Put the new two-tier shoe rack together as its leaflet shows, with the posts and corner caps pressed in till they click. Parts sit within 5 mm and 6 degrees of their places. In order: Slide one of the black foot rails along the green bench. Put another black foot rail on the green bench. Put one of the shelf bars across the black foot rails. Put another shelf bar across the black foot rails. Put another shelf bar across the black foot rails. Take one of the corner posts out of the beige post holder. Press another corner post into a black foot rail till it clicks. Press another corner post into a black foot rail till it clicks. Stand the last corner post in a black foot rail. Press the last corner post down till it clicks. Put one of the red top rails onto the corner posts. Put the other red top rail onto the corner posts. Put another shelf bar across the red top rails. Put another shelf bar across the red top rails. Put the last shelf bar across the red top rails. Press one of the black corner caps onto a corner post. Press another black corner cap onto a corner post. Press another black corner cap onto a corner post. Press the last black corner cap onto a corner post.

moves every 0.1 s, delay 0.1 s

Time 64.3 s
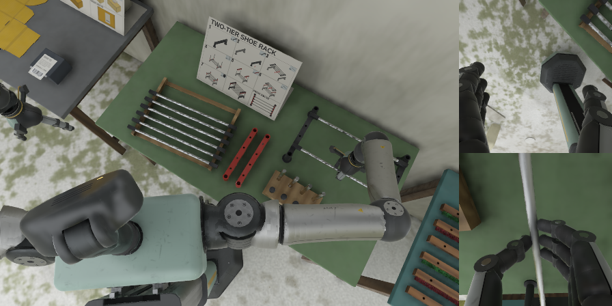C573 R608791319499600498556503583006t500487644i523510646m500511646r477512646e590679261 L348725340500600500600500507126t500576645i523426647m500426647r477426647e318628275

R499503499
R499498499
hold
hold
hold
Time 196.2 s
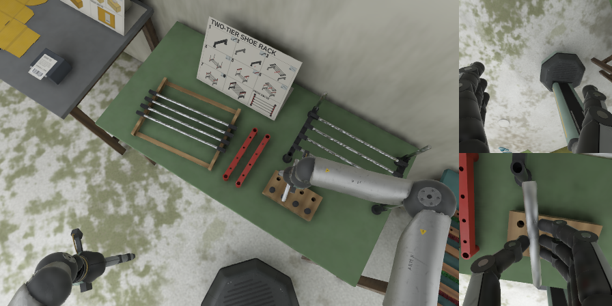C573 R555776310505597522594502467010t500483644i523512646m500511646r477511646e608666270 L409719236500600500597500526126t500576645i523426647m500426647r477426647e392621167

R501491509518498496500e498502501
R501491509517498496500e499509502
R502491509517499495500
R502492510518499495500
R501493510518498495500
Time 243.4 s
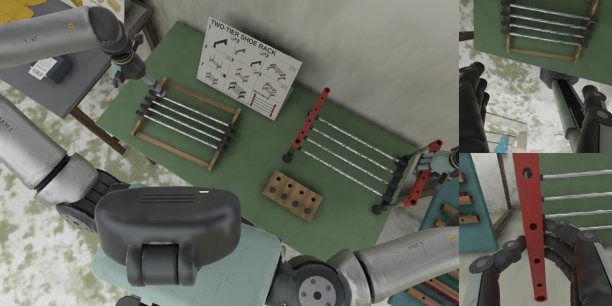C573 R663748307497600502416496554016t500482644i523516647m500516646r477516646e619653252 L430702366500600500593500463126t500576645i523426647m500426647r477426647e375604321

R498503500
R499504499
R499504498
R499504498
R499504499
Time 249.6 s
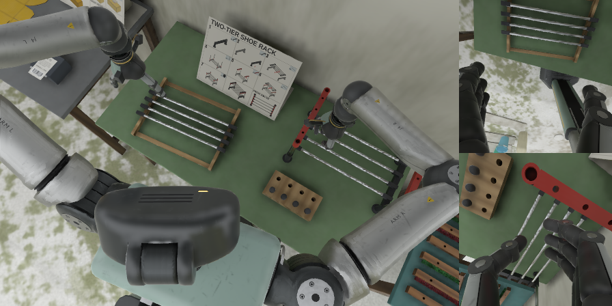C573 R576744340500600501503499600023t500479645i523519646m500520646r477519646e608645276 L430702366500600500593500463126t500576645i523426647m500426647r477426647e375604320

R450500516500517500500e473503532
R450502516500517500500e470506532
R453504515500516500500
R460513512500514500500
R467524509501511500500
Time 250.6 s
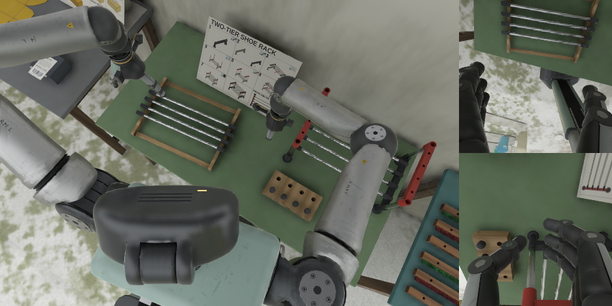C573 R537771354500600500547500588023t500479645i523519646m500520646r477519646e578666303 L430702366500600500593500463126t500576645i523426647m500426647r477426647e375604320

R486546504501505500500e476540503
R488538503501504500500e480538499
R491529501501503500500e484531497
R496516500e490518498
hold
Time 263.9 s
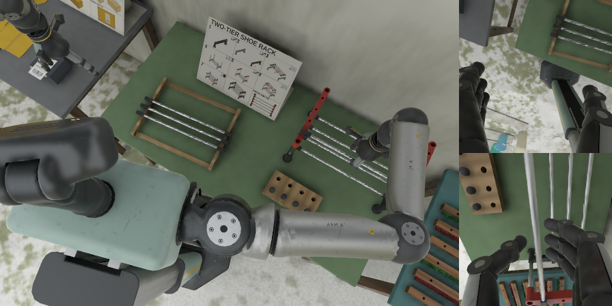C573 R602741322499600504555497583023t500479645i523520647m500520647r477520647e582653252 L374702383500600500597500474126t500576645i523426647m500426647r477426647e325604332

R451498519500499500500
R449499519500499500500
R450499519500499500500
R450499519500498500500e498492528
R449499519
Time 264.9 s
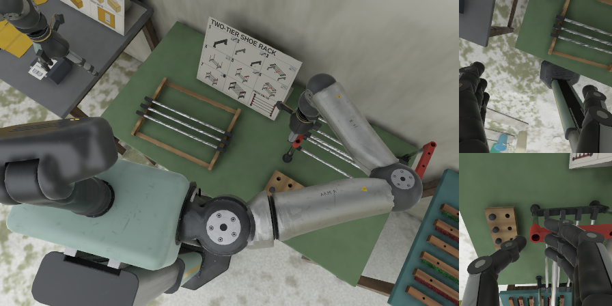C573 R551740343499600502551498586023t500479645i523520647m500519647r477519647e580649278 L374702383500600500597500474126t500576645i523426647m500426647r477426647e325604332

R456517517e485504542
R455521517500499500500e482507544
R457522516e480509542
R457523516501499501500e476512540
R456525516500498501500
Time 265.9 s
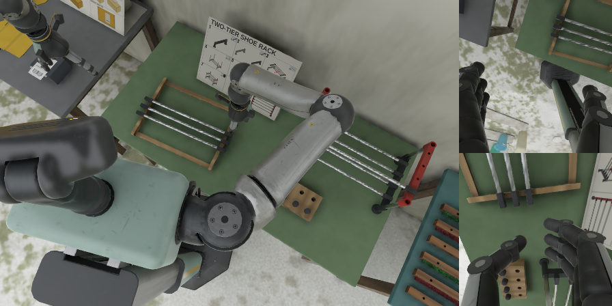C573 R503764363499600501548499588023t500479645i523520647m500519647r477519647e556661321 L374702383500600500597500474126t500576645i523426647m500426647r477426647e325604332

R457524516500499500500
R458523516
R457523516501499500500
R457523516501498500500
R457524516
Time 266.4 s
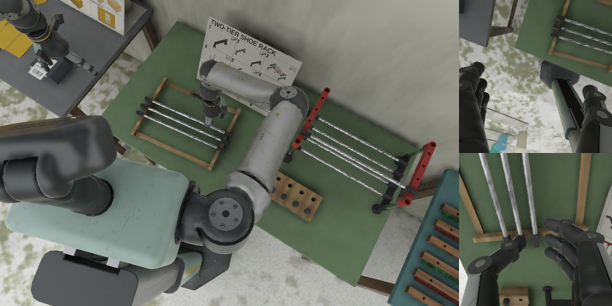C573 R476779374499600500546500589023t500479645i523520647m500519647r477519647e528677336 L374702383500600500597500474126t500576645i523426647m500426647r477426647e325604332

R459523516
R459522516501499500500
R460521515e445520503
R468517512501499500500e454519498
R478511508e466514496
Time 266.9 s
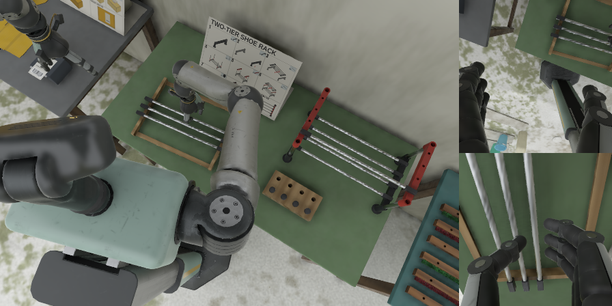C573 R454792383500600500545500589023t500479645i523520647m500519647r477519647e501687339 L374702383500600500597500474126t500576645i523426647m500426647r477426647e325604332

R489505503e481508497
hold
R502499499
hold
R501500499
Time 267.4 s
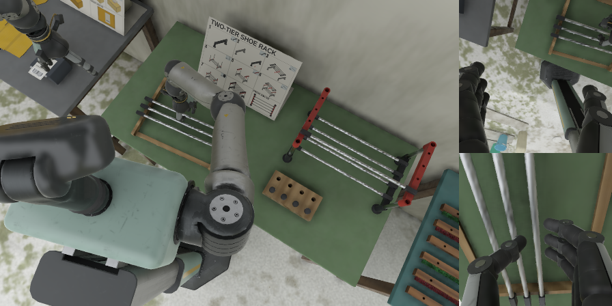C573 R450794385499600500545500590023t500479645i523520647m500519647r477519647e497689338 L374702383500600500597500474126t500576645i523426647m500426647r477426647e325604332

R502506500
R502513500
R502515500e489513494
R501514500t500502500i500497500m500498500r500498500
R501510498t500505500i500494500m500495500r500495500
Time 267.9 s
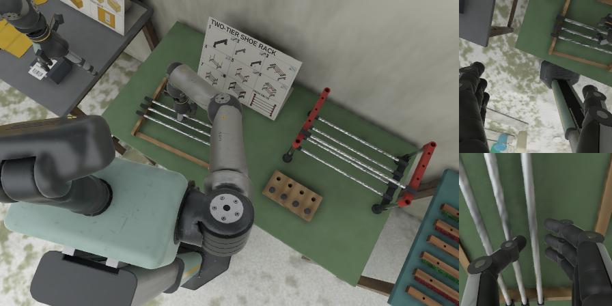C573 R450799386500600500545500590023t500479645i523520647m500519647r477519647e494692337 L374702383500600500597500474126t500576645i523426647m500426647r477426647e325604332

Rt500505500i500494499m500495500r500495500
R501500498t500505500i500493499m500495500r500495500
Rt500505500m500495500r500495500
Rt500501500i500499500m500499500r500499500
Rt500508496i500496498m500496498r500496498
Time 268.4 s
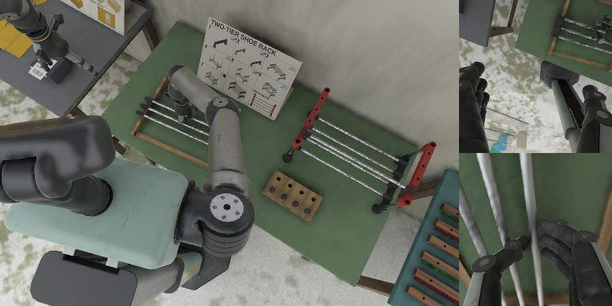C573 R450802386500600500545500590011t500484645i523512646m500513647r477513647e493694336 L374702383500600500597500474126t500576645i523426647m500426647r477426647e325604332

Rt500517492i500491496m500492496r500491496
Rt500522488i500488495m500488495r500488495
Rt500522488i500488495r500488495
Rt500522488m500488495r500488495
Rt500522488i500487495r500487495
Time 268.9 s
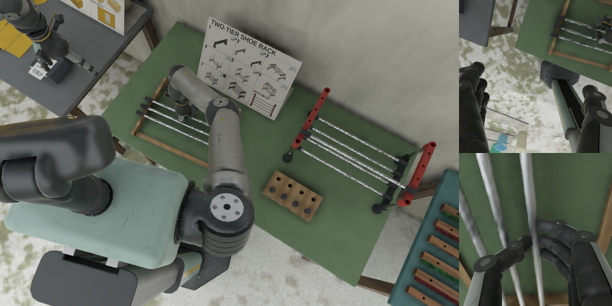C573 R450802386500600500545500590006t500487643i523511646m500511646r477511646e493694336 L374702383500600500597500474126t500576645i523426647m500426647r477426647e325604332

Rt500523488m500487495
hold
R501498498i500487494r500487494
hold
Rt500522489m500488495
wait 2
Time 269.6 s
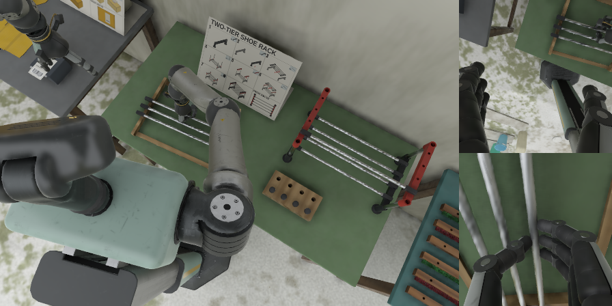C573 R451802386500600500545500590006t500487644i523511646m500511646r477511646e493694336 L374702383500600500597500474126t500576645i523426647m500426647r477426647e325604332

R501485498
R501471498t500521489i500488495r500488495
R504465498
R508464496499500500500
R519463493
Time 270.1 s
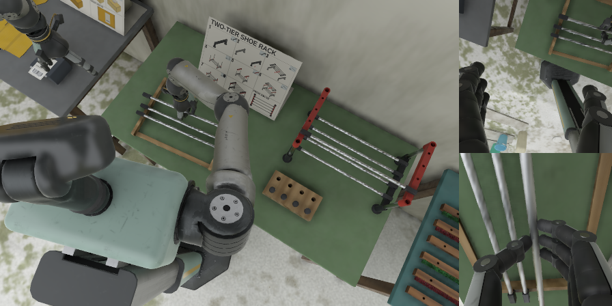C573 R452788385500600501544500590006t500487644i523511646m500511646r477511646e502689338 L374702383500600500597500474126t500576645i523426647m500426647r477426647e325604332

R529462490
R536463488e544477500
R540463487500501500500e544465501
R540464486499501500500e543463497
R540464485e541474491
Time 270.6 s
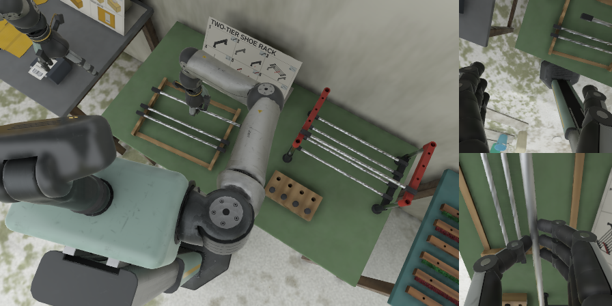C573 R468770380500600501545499589006t500487644i523511646m500511646r477511646e522679338 L374702383500600500597500474126t500576645i523426647m500426647r477426647e325604332

R539464486499501500500e538487486
R540464487499501501500e537486484
R541464489e535476484
R541464489e533468483
R541464487499501500500e531465481
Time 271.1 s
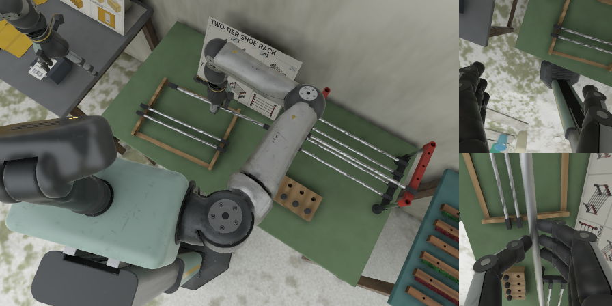C573 R490750373499600501546500589006t500487644i523511646m500511646r477511646e544667330 L374702383500600500597500474126t500576645i523426647m500426647r477426647e325604332

R541465484e530466478
R544471483500502499500e529466474 Le502497503
R548480483e528465470
R551489483499501500500e525468468
R553495483e523473466
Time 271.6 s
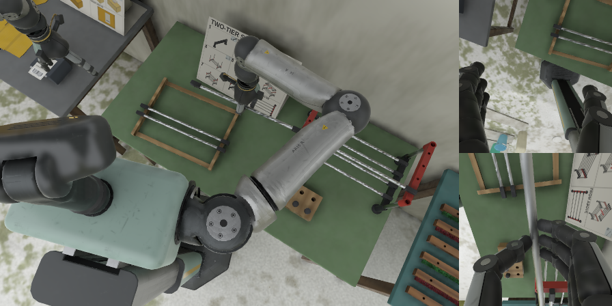C573 R516736364499600501548499588006t500487644i523511646m500511646r477511646e564644312 L374702383500600500597500474126t500576645i523426647m500426647r477426647e325604332

R553499482500501500500e522486465
R553500482500502500500e522497464
R552500482
R552499482
R553500482
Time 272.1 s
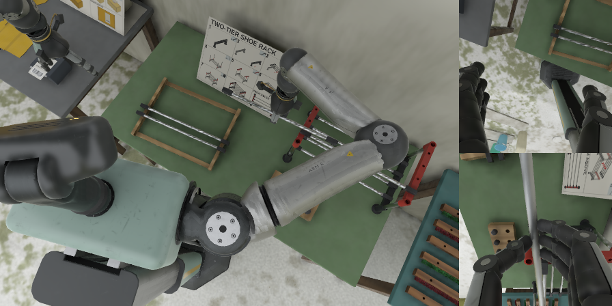C573 R542736356499600501549500587006t500487644i523511646m500511646r477511646e573641295 L374702383500600500597500474126t500576645i523426647m500426647r477426647e325604332

R553500483500501500500
R551499483e509503473
R552499482500501499500e507501475
R552500482500501499500
R552500483
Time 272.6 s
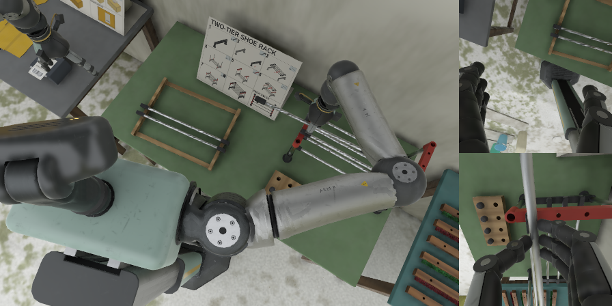C573 R571736346499600501551500586006t500487644i523511646m500511646r477511646e580644277 L374702383500600500597500474126t500576645i523426647m500426647r477426647e325604332

R552499483500501499500t500520490i500487494r500489495
R552499483500502499500
R550501483
R550503483
R550505483500501499500e500501501
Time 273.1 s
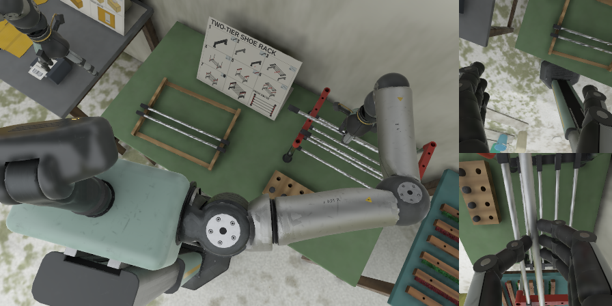C573 R599737337499600501552500585006t500487644i523510646m500511646r477511646e582647268 L374702383500600500597500474126t500576645i523426647m500426647r477426647e325604332

R546508485e499499507
R531512489e499503509
R514513494
R504509497
hold
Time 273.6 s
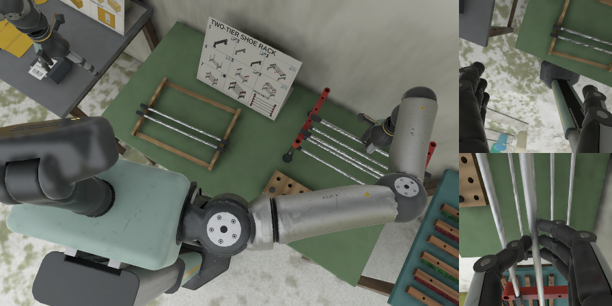C573 R617743331499600501553500585006t500487644i523510646m500511646r477511646e582649270 L374702383500600500597500474126t500576645i523426647m500426647r477426647e325604332

hold
hold
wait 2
R498499500
R497499500
hold
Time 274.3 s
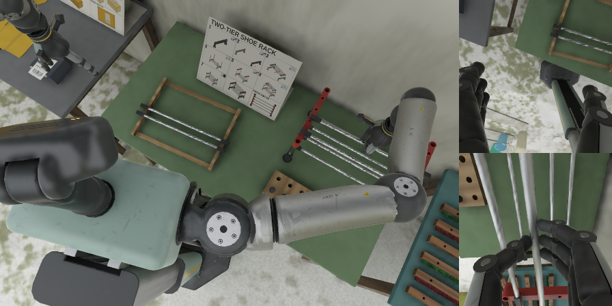C573 R617744331500600501553500585006t500487644i523510646m500511646r477511646e582649270 L374702383500600500597500474126t500576645i523426647m500426647r477426647e325604332

R498498499
hold
hold
R499499499501501500500
R497501499
R496502498501501500500
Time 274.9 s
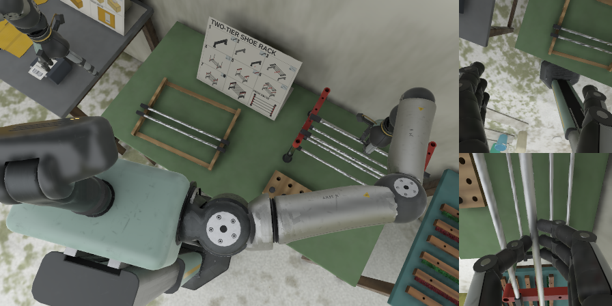C573 R616744331500600501554499584006t500487644i523510646m500511646r477511646e582649269 L374702383500600500597500474126t500576645i523426647m500426647r477426647e325604332

R497503498501501500500
R497503498501501500500
R498503499
R499504499
R499504499
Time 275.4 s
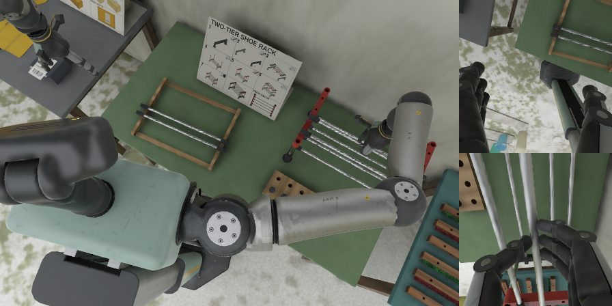C573 R615746331500600502555498584006t500487644i523510646m500511646r477511646e582650269 L374702383500600500597500474126t500576645i523426647m500426647r477426647e325604332

R499504499
R499504499
R498504499
R498503499
R499503499
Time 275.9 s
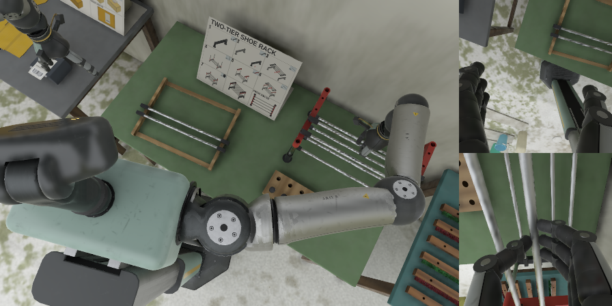C573 R615749331500600502555498584006t500487644i523510646m500511646r477511646e582651269 L374702383500600500597500474126t500576645i523426647m500426647r477426647e325604332

R499504499
R499504499
R499503499
R499498499
hold
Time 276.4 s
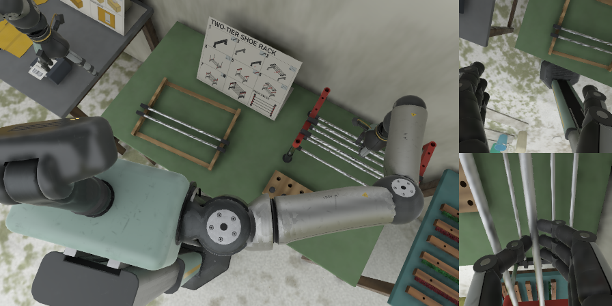C573 R615751331500600502555498584006t500487644i523510646m500511646r477511646e582652270 L374702383500600500597500474126t500576645i523426647m500426647r477426647e325604332

R499499499
hold
hold
hold
Rt500517492i500489495m500490495r500490496
R499498499t500507497i500495498m500496498r500496498
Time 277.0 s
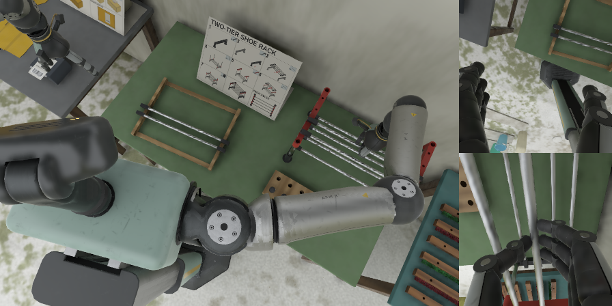C573 R615751331500600502555498584006t500487644i523510646m500511646r477511646e582652269 L374702383500600500597500474126t500576645i523426647m500426647r477426647e325604332

Rt500499500i500501500m500501500r500501500
R499498499
Ri500501500m500501500r500501500
R499496499t500500499i500501500m500501500r500501500
R498486499t500498500i500502500m500502500r500502500
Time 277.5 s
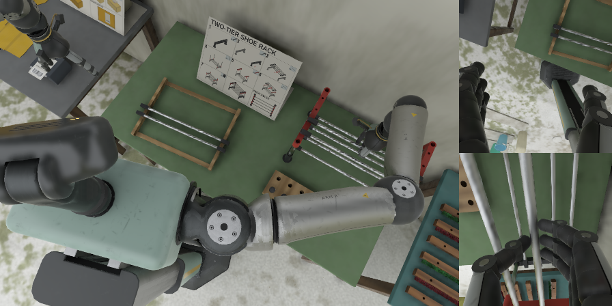C573 R615750331500600502555498584010t500485644i523512646m500513646r477513646e582652269 L374702383500600500597500474126t500576645i523426647m500426647r477426647e325604332

R496476500500499500500t500494500i500507500m500507500r500506500
R490475501500495500500i500507500m500507500r500507500
R484480503500491500500t500498501i500503501m500503501r500502501
R475488505500487500500t500498501i500502501m500502501r500502501
R468495507500483500500
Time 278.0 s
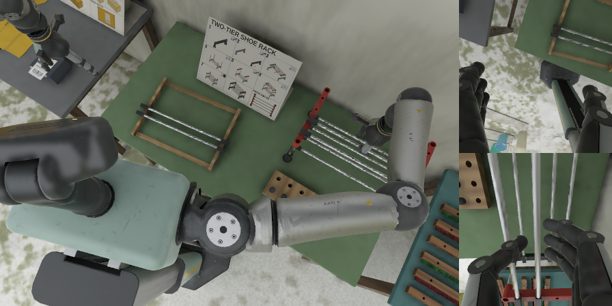C573 R611740332500600503547498588021t500480644i523518646m500519647r477519647e582649266 L374702383500600500597500474126t500576645i523426647m500426647r477426647e325604332

R465498508500482499500i500501500r500501500
R464499508500481500500
R465499508500481500500
R465499508500481500500e499494507
R465498508500481500500
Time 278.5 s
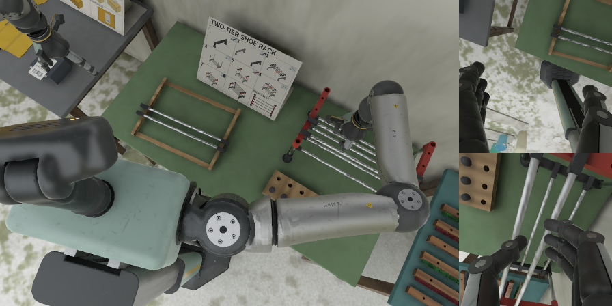C573 R590740338500600503510497599022t500479645i523519647m500519647r477519647e582648266 L374702383500600500597500474126t500576645i523426647m500426647r477426647e325604332

R465498507500481500500
R466499507500482500500
R465499508500482500500
R466499507500482500500
R466499507500481500500
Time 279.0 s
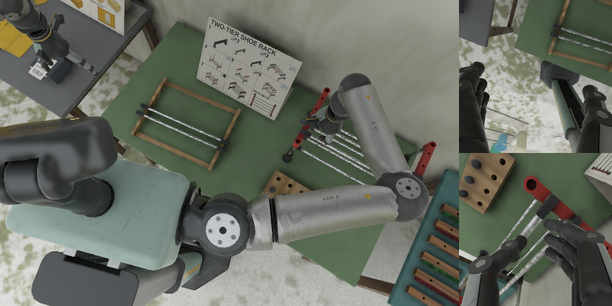C573 R574740342500600503479498598022t500479645i523519647m500519647r477519647e581647270 L374702383500600500597500474126t500576645i523426647m500426647r477426647e325604332

R466499508500481500500
R465500508500481500500e495494521
R465500508500481500500e494492522
R466499508500482500500
R466503507500482500500
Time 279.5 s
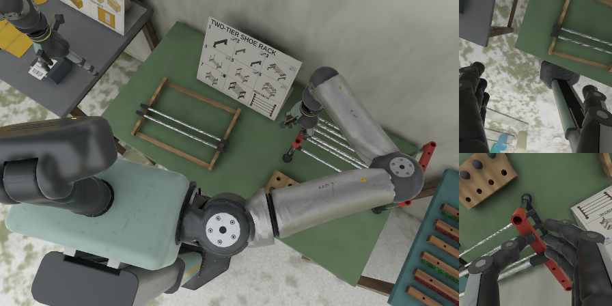C573 R555740347500600502445498584022t500479645i523519647m500519647r477519647e579644280 L374702383500600500597500474126t500576645i523426647m500426647r477426647e325604332

R466507507500481500500
R465512508500481500500
R467515507500482500500
R467516507500481500500e487502529
R467516507500481500500e485502530
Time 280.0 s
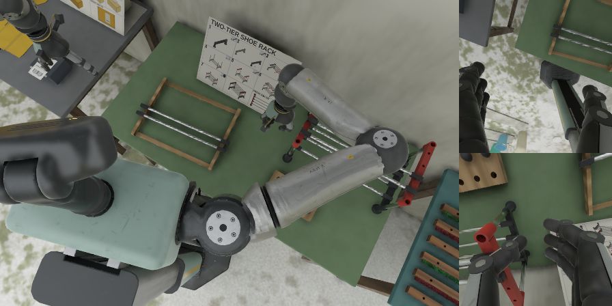C573 R537746352500600502420499560022t500479645i523519647m500519647r477520647e575645293 L374702383500600500597500474126t500576645i523426647m500426647r477426647e325604332

R466516508500482500500e483504531
R466516508500482500500
R467515508500482500500
R467516507500481501500
R467516507500481500500
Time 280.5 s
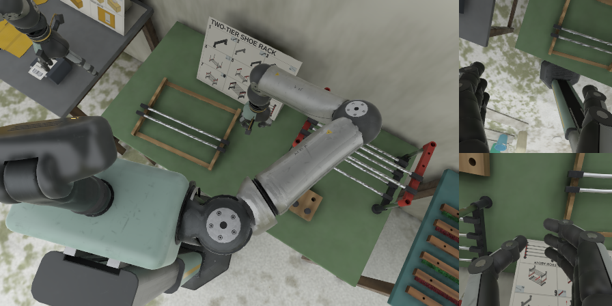C573 R518755357500600501404500528022t500479645i523519647m500519647r477520647e566647310 L374702383500600500597500474126t500576645i523426647m500426647r477426647e325604332

R467516507501482500500
R467516507501482500500e475506526
R467516508500482500500
R466516508500481500500
R467516507500481500500
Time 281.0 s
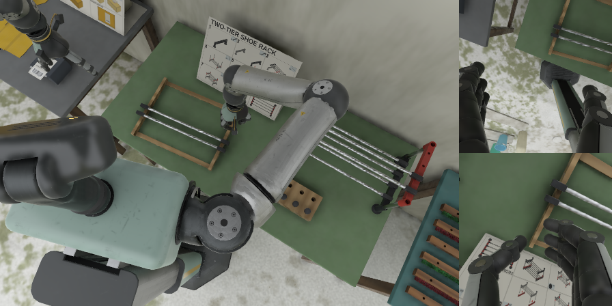C573 R500765362500600501400500493022t500479645i523519647m500519647r477520647e552652325 L374702383500600500597500474126t500576645i523426647m500426647r477426647e325604332

R467517507500481500500
R468517508501482500500
R467518508501482500500
R467517508500481500500e466510516
R468517507500481500500e464509515
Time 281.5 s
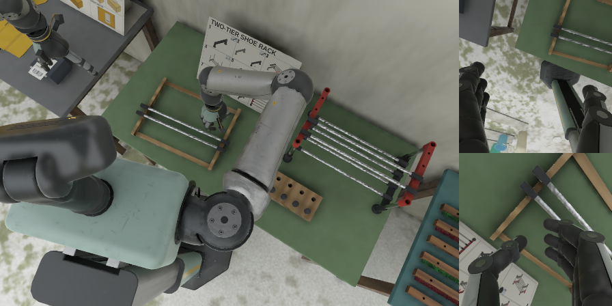C573 R482774367500600501409501459022t500479645i523519647m500519647r477520647e536659336 L374702383500600500597500474126t500576645i523426647m500426647r477426647e325604332

R467517507501481500500e463510513
R467517507500482500500
R467517508500482501500
R468517508501482500500e466520505
R467517507501481500500e465522503
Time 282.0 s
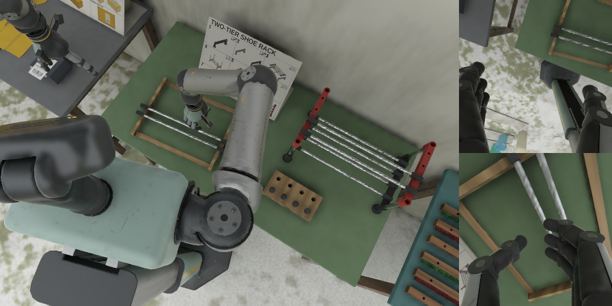C573 R462785373500600501431501428022t500479645i523519647m500519647r477520647e512667343 L374702383500600500597500474126t500576645i523426647m500426647r477426647e325604332

R467517507500481500500
R470515507500483500500
R476512505501487500500e471514498
R483509503501490500500e482515496
R492504501
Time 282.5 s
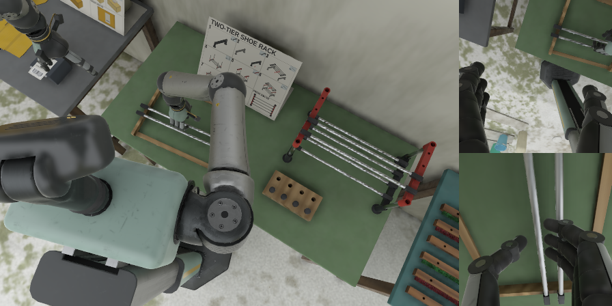C573 R447793376500600501454501411022t500479645i523519647m500519647r477520647e496676343 L373702383500600500597500474126t500576645i523426647m500426647r477426647e325604332

hold
hold
hold
hold
R501499499500499500500
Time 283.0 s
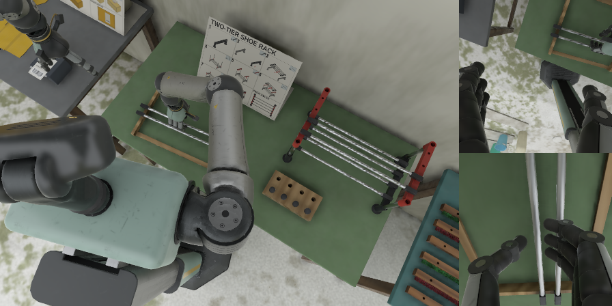C573 R446794377500600501455501411022t500479645i523519647m500519647r477520647e495676343 L374702383500600500597500474126t500576645i523426647m500426647r477426647e325604332

R501503499500499501500
R502510499
R503515498e498518495
R501516498e497523493
R501513498t500503500i500496500m500496500r500496500e497519493
